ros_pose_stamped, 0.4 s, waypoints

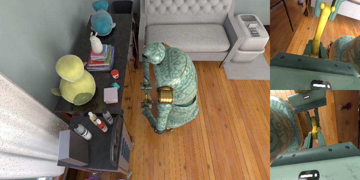R 343 -43 437, -1 29 -96, 100 1 0, 17. L 343 -14 352, 2 -88 -48, -100 -2 -1, 22. Camera 318 780 1833, 9 -53 -84, -100 -7 -6
right_pose: {position: {x: 0.3429, y: -0.0426, z: 0.4365}, orientation: {x: -0.696, y: -0.704, z: -0.101, w: 0.103}}
right_gripper: {position: 0.0170}
left_pose: {position: {x: 0.3427, y: -0.0142, z: 0.3520}, orientation: {x: 0.613, y: -0.604, z: 0.366, w: 0.355}}
left_gripper: {position: 0.0216}

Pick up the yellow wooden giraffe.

right_pose: {position: {x: 0.3431, y: -0.0425, z: 0.4367}, orientation: {x: -0.695, y: -0.704, z: -0.101, w: 0.103}}
right_gripper: {position: 0.0000}
left_pose: {position: {x: 0.3420, y: -0.0137, z: 0.3515}, orientation: {x: 0.613, y: -0.604, z: 0.365, w: 0.355}}
left_gripper: {position: 0.0616}
